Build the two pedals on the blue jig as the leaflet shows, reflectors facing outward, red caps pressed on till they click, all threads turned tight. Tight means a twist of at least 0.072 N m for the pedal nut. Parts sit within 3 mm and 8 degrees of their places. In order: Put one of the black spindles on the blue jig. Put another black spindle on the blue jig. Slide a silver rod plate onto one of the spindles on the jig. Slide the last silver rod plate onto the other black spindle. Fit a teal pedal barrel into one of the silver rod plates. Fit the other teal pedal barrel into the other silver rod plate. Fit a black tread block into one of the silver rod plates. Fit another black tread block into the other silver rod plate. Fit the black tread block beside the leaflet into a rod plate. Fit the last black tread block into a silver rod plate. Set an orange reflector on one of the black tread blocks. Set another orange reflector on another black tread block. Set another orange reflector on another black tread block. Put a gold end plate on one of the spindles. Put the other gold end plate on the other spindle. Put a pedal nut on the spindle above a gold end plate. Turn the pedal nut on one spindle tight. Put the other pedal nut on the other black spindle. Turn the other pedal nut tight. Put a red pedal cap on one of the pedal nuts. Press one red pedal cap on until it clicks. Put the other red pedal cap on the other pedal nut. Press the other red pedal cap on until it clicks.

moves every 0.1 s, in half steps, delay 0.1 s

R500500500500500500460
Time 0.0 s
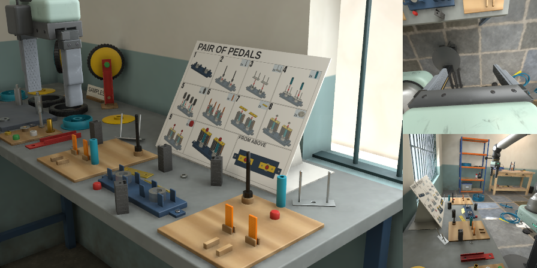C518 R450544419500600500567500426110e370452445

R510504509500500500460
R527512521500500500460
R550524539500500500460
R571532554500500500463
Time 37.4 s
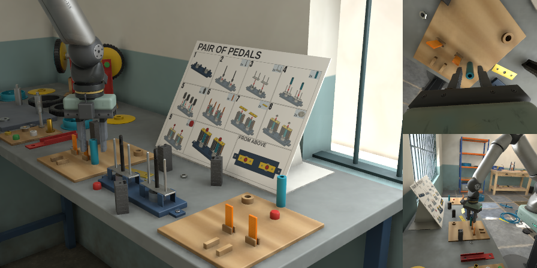C518 R436603531500600500600500495036e406473483

hold
hold
hold
R500496500
R501480498
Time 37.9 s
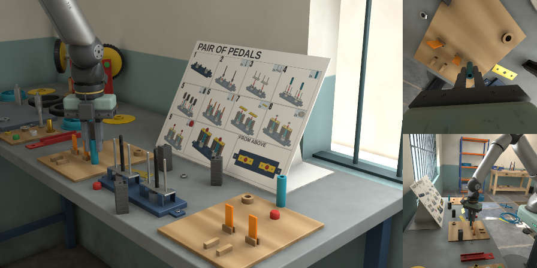C518 R436603531500600500600500495016e406473483

R504458495
R516436478
R530422459
R542420442
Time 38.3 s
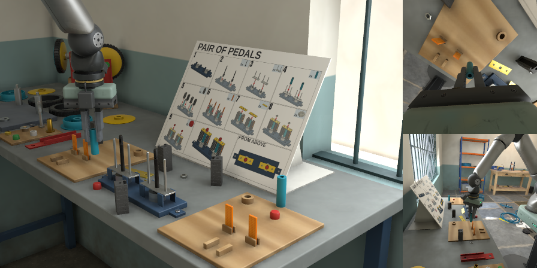C518 R438592527500600500600500495016e401467475

R547426431498500499500
R552436424
R554446425
R549464434
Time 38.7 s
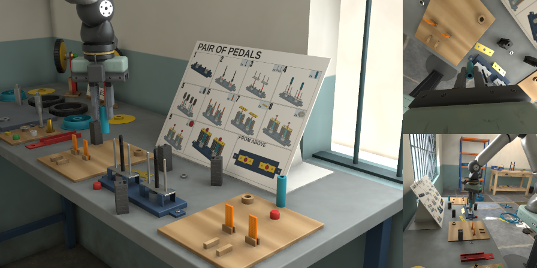C518 R449576512500600500600500495016e396461464

R539480443
R527498462
R515510480
R506512494
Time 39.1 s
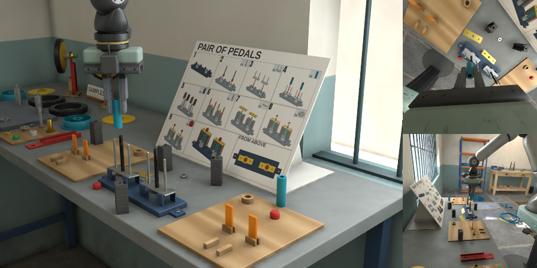C518 R457573501500600500600500495016e396461460

R501504498
hold
hold
R500502500
R500504500
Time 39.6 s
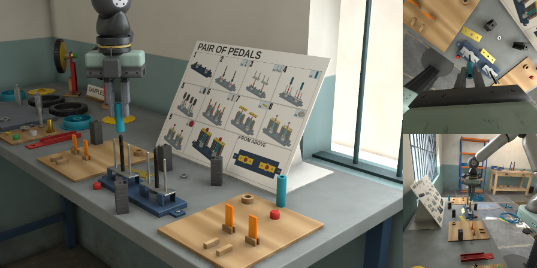C518 R457574501500600500600500495016e397462460

R500508500502500501500
R500510500
R500510500
R500508500
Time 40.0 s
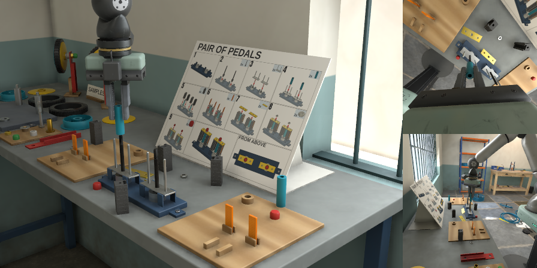C518 R457576501500600501600500495016e398462460

R500508500
R500506500
hold
hold
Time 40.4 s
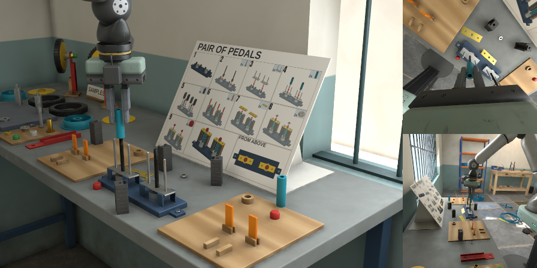C518 R457577501500600501600500495016e399463460

R500520500
R500542500
R500556500
R500558500
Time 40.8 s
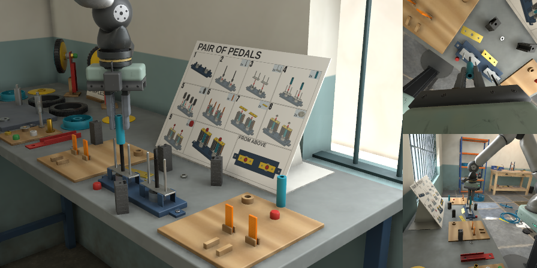C518 R457583501500600501600500495016e403466461

R500554500
R500544500
R500530500
R500516500
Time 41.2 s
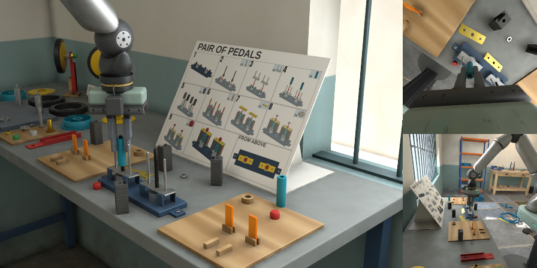C518 R457594501500600501600500495016e408470463

R500506500
R500502500
hold
hold
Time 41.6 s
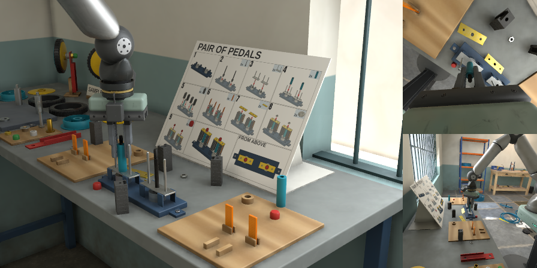C518 R457596501500600501600500495016e409470464

R500500500500500500512
hold
hold
hold
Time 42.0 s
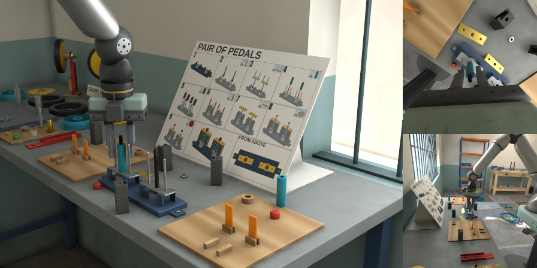C518 R457596501500600500600500495028e409470464

R500488500
R500468500
R500448500
R501434498
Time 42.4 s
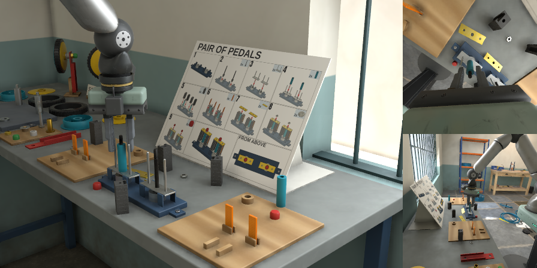C518 R457589501500600501600500496028e405467462

R514438494500504500500
R538456487502508501500
R567476475504510501500
R593490465504514501500e545532477
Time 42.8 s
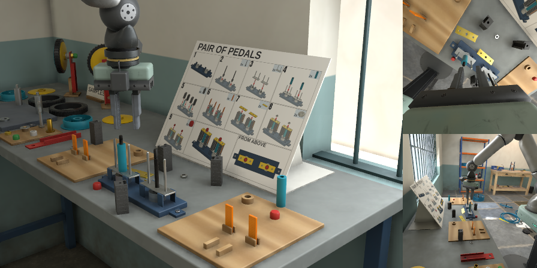C518 R466579498500600502600500490028e404466459

R607500461504520499500e558544477
R612510458505522497500
R614514459505524497500
R614518459507526498500
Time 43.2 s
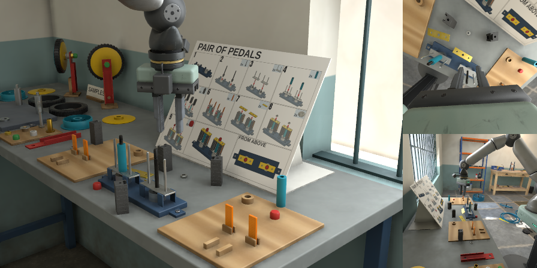C518 R491580489501600506597501474028e417477455

R614522459508524496500
R612524458506524496500
R611526460505524497500
R609528461506520496500
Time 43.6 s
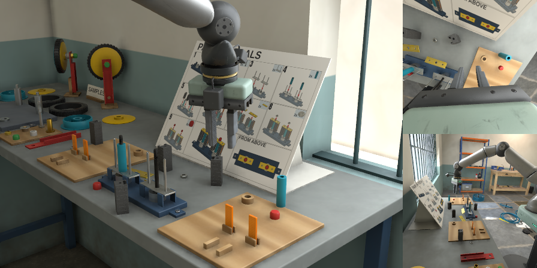C518 R516585480504599510590501456028e431495453

R600528465504518495500
R585524471503514497500
R564522478501510498500
R540518486501506498500
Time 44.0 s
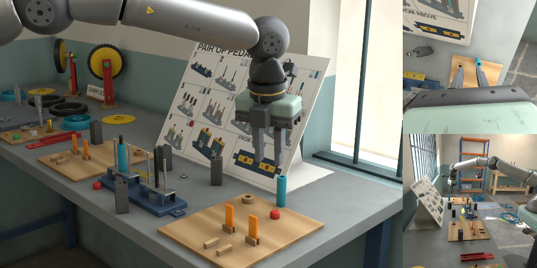C518 R534591473506599512585501447028e442520455

R523510495
hold
hold
R501498498
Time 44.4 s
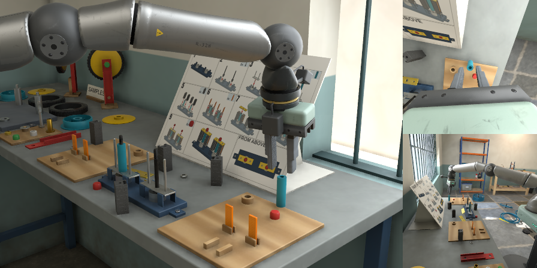C518 R537592472507599512584501446028e443527456

hold
hold
R499522502500500500508
R499542502
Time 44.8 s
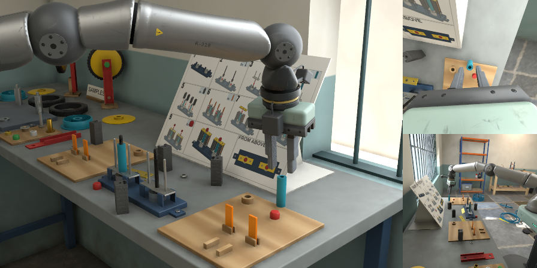C518 R537594472507599512584500446036e443527456

R502544501
R500534500
R500518500
R500504500
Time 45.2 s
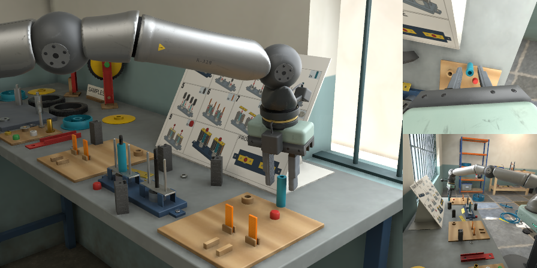C518 R537601472507599512584500446036e444530456

hold
hold
R500500500500500500464
hold
hold
